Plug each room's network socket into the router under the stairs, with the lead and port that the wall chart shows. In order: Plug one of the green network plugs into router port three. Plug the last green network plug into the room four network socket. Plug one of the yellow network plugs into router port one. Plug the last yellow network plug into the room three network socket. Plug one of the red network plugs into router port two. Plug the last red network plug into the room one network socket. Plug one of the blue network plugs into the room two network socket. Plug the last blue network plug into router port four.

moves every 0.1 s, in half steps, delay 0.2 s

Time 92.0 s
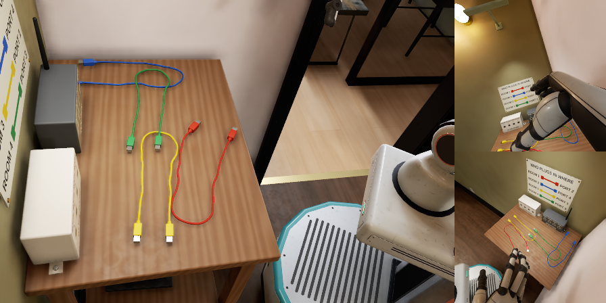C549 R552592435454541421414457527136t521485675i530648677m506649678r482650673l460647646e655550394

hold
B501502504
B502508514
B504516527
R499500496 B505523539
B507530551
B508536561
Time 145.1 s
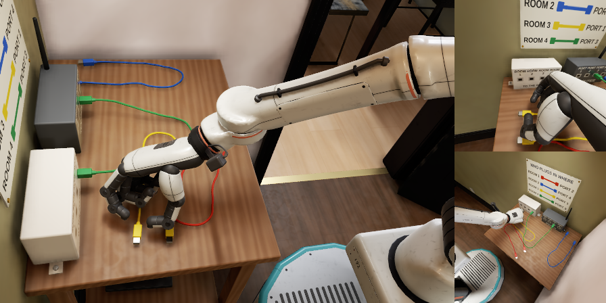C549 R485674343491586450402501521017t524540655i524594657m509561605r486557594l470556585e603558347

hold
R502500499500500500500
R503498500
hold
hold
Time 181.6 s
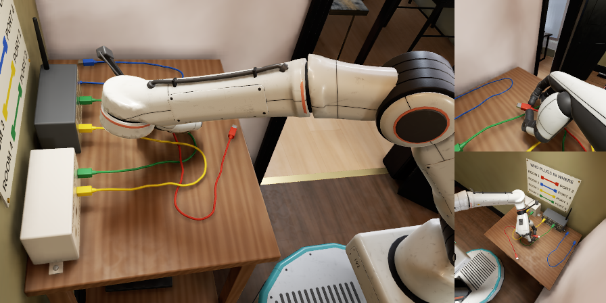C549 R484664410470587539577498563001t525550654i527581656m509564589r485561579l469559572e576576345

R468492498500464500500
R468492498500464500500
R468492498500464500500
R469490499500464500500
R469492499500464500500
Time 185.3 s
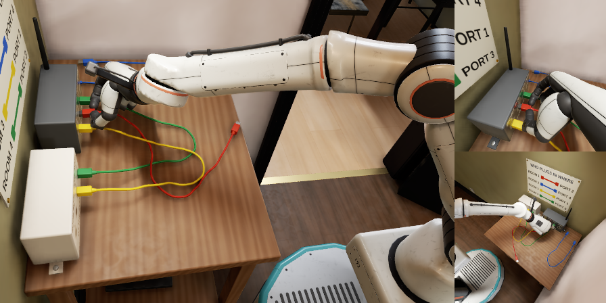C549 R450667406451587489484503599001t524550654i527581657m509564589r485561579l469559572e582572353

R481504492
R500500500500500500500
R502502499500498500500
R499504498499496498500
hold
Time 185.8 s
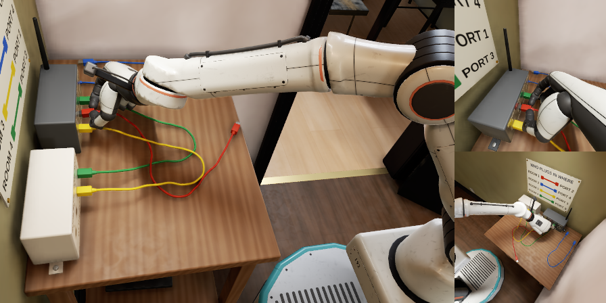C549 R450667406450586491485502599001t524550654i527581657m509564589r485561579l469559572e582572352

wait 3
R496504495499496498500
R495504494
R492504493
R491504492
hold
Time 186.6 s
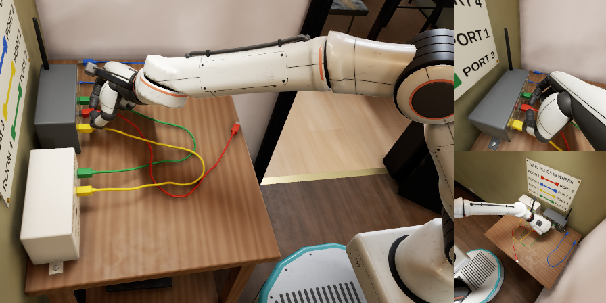C549 R450667406451586490484502599001t524550654i527581657m509564589r485561579l469559572e582572352

hold
R488504491
R485504491
R484506492
R483506491
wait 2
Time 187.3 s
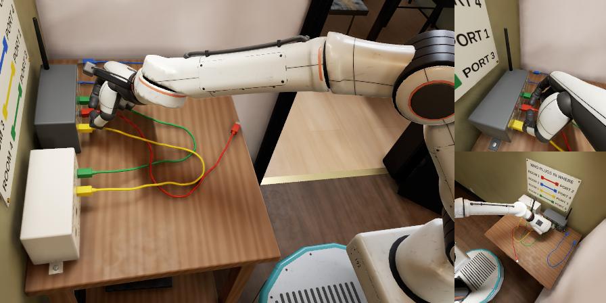C549 R450667406451586490485502599001t523550654i527581657m509564589r485561579l469559572e582573352

hold
R494506492t502508497i501491496
R503506495t500499500i500499500
R505506496i500501500
Rt500498500i500502500
Rt500498500i500502500
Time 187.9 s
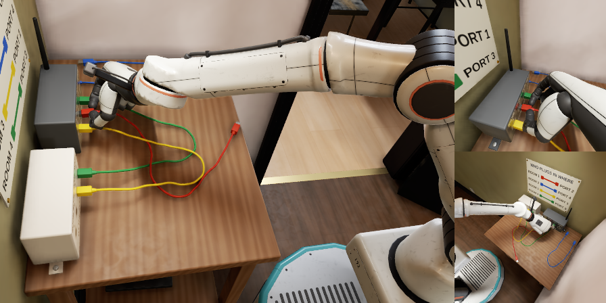C549 R450667406451586490484502599002t523549654i527582657m509564589r485561579l469559572e582572352

Ri500502500
R502504499t500497500i500502500
R507504499500496500500i500502500
R514504502502492499500
R518504504503492498500i500502501
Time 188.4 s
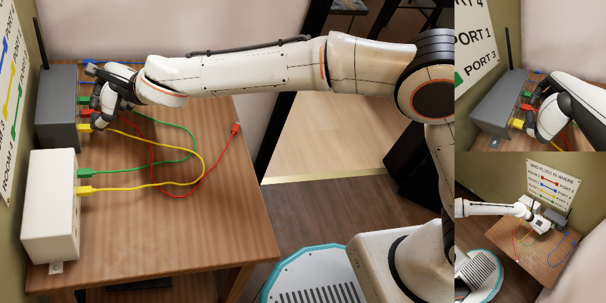C549 R450668406451586489483503598005t523547654i527583656m509564589r485561579l469559572e583572352

R519502505502492499500
R514500502t499501501i499502501m500500501r500500501l500500501
Rt500501501i499503500m500499507r500499502l500499502
Ri498503500m500499508r500497509l501497507
Rm500500508r500498506l501498505
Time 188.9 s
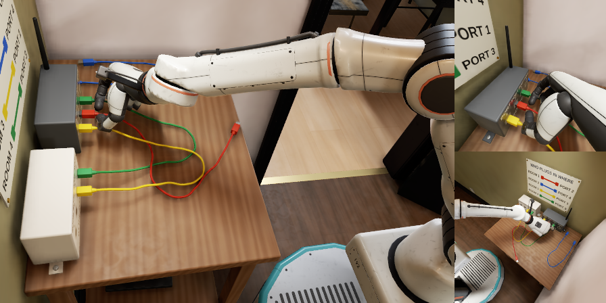C549 R454668406452587487477501597007t523546654i526586657m509564589r485561580l469559573e585570353

Rt501501500i498501500m499500508r501496506l501498508
Rm499499507r501498505l501499506
Rt501503500i500498500m500499507r500499507
Rt500505500i500495500l501500503
Rm500500502
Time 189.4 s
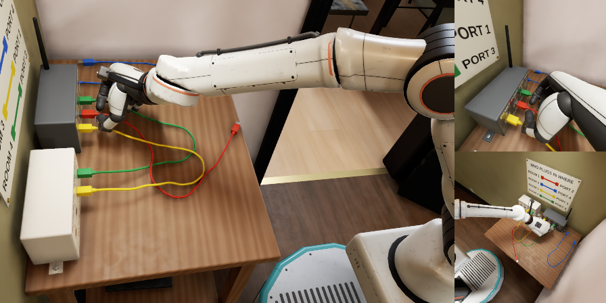C549 R454668406453587487477501597006t524547655i525588657m509562602r486556590l470555583e585570353

Ri501495500
Rt500503500i501495500
Rt500500499i500497499r500500499l500500499
Rt501506497i501493496m500500497r500501497l500500497
Rt500500499i500498499m500500501r500501500l500500499
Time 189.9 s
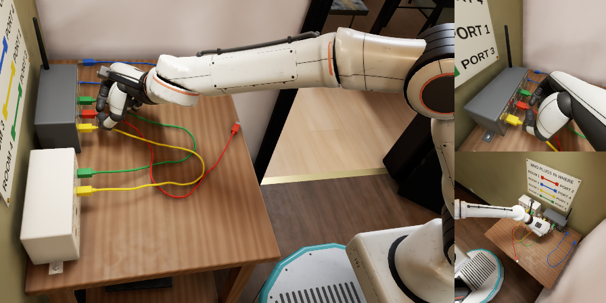C549 R454668406452587487477502597000t524551655i526583657m509562605r486557594l470555585e585570353

Rt501505498i501495498m500500498r500501499l501500499
Rt500500501i500501502m500500502r500500502l501500502
Rt500502500i500498500m500501500r500499500l501500500
Rt501505498i501495498m500501497r500500496l500501497
Rt500500501i500501501m500500501r500500501l500500501
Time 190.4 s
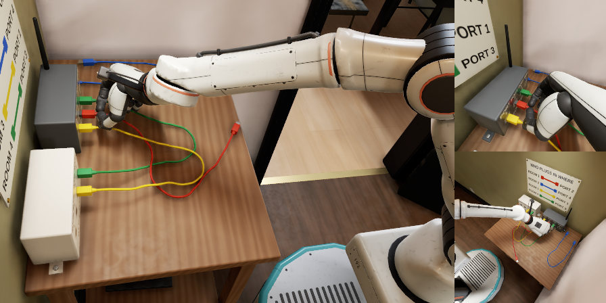C549 R454669406453587487477502597000t525554653i527578655m509561603r486558593l470556584e585570353

R497498500r500500502
R493498498i499503501m500500503l500500502
R492498496
R489496496
R486498496l501500500
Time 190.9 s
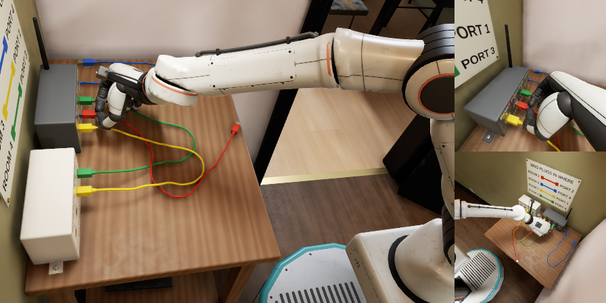C549 R454669406453587487477502597000t524553655i526579656m509561605r486557594l470556585e585570353

R485498494
R481496492i499502501
R478496492
R477496490
R476496489t502501500i499501502
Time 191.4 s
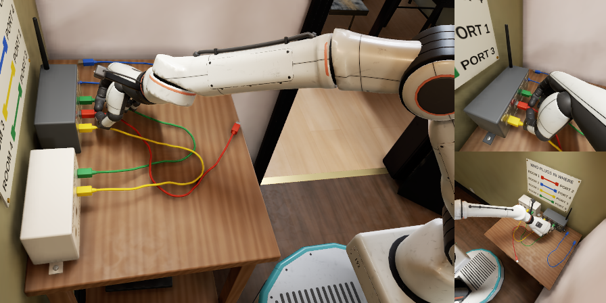C549 R453669407453587487478502597000t523554655i526579656m509562605r486557594l470556584e584571353

R474496487
Rt503501499i499501503
R499500498500500500500
hold
Ri499502502
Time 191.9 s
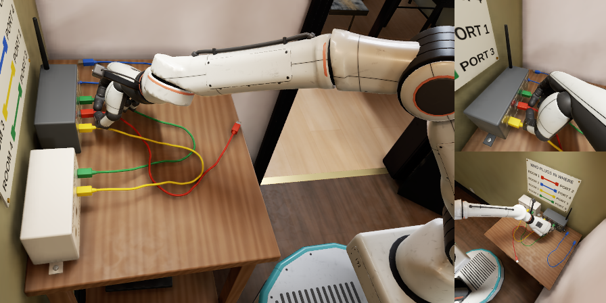C549 R453668407452587488479502598000t525553655i526580657m509562605r486557594l470556584e584571353

Rt501501500
Rt501502500
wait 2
R492502496t500502499
R491502495
R489502493
hold
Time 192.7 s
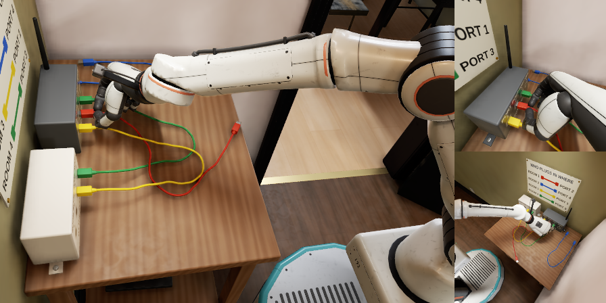C549 R452668407452587488479502598000t525553655i526580657m509562605r486557594l470556584e584571353

R489502493
Rt500502499
hold
hold
R488502491i500501501
Rt500502499
R487502490
R484502490
Rt500502499
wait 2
R483502488
R482502486i500500501
R480502485
Ri500499502
R479500486t500501500
Ri500499500r500500499
Rt501504498i501496498m500500496r500500496l500500497
Rm500499495l500500496
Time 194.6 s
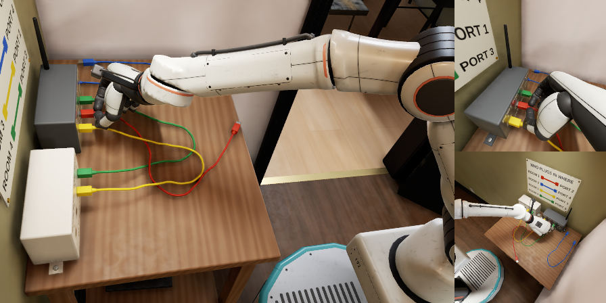C549 R452669406452587488480503598000t524554654i526581657m509562605r486557594l470556584e583572353

R480500485r500500496l501500496
Rt501506498i501493498m500500495r500500496l501501496
R478500485t501507497m500500495r500500496
R482502486i501493498r500501496l500501497
R479502486m500500496r500501496l500501497
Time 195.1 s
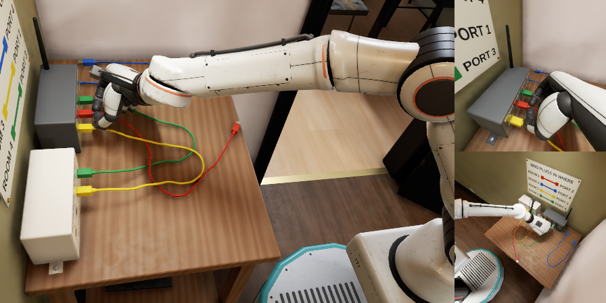C549 R452669406452587488480503598000t524555654i526580655m509562599r486557588l470557579e583572353

R479502486i501494498m500500496r500501496l500501497
Rm500500496r499501496l500501497
R479502486i501494499m500501496r499501497l500501497
Rr499501497
Rm500502498r500502498l500501498
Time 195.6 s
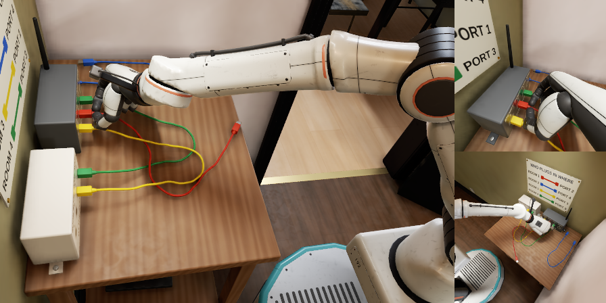C549 R452669405452587488480503598000t524555654i526580655m509562592r486558582l469558574e583572353

R480502488
R495502491t501503498i500496499m500500503r500500502l501499502
R508502494t501497500i500502501m500498510r500498509l501499505
R511504494t501492501i499505501m499500511r500498508l501497510
Rt500490502i499506501m499499511l500498506
Rt499491502i499505501m499500507r500500503l500499503
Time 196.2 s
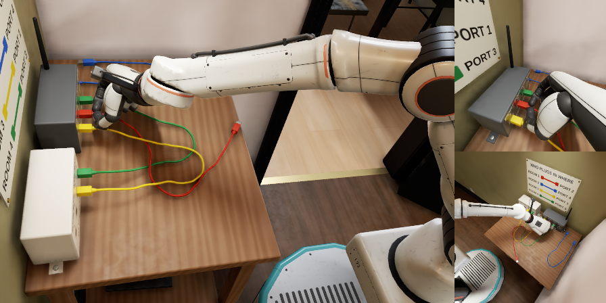C549 R452668405452587487479502598000t525556653i526582656m510562596r486558585l469558576e584571352

Rt499492501i500501500r500500503l500500502
hold
R504498499t499492501i500502500r500500503l500500502
R506494501t498486502i498509500r500500503l501500502
R507488499500502500500t498485502i498510500l501499502
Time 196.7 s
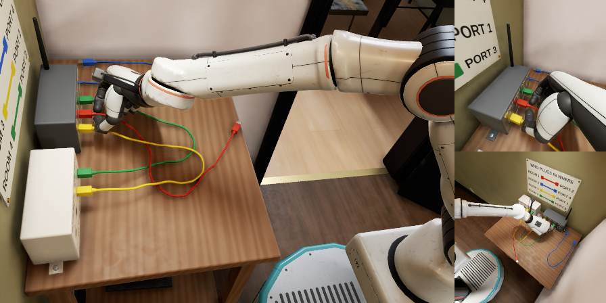C549 R453669405453587487478502598004t525548653i525586656m508561605r486557591l469556582e584571352

R510478500500504500500t498487502i498510501
R516472500500506500500t499492501
R525470503501514502500t500501500i500499500
R537476504501520502500t501506500i501497500
R548488506502528499500t501508499i500496499
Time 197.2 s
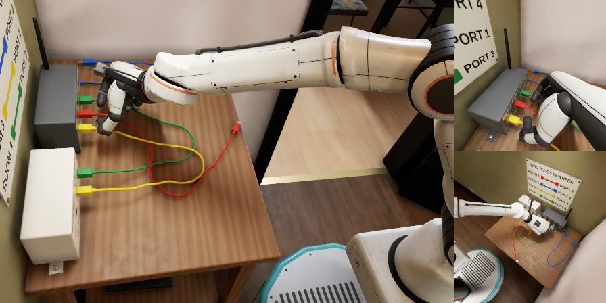C549 R455665405452587488481503598026t523532655i524597657m508562605r486557594l470556585e586569352

R556496507502534499500i500498500
R559502504500536500500
R561504506500538500500t500501500i500499500
R561504506499538498500
R561504506499538498500
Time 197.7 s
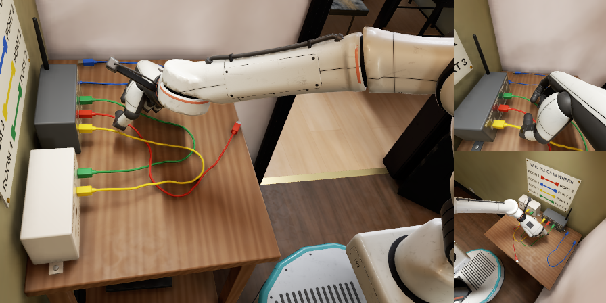C549 R469663407450587504511502599017t524540654i524595657m508562605r486557594l470556585e592564347

R561504506500538497500
R561506506500538497500
R559504507500538500500
R559506507500540500500
R559504507499538498500
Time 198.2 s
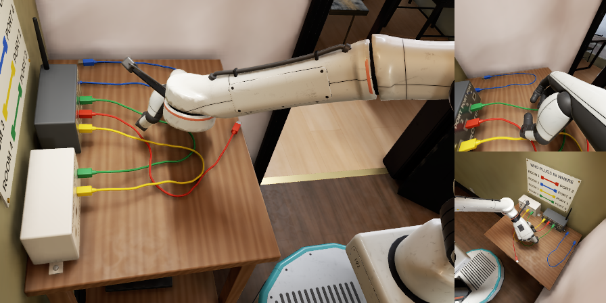C549 R484664410455587519542502591017t524540655i524594657m508562605r486557594l470556585e593563345

R559506507499538498500
R559504510500538497500
R559506510500538497500
R557506508499538498500
R557506508499540498500
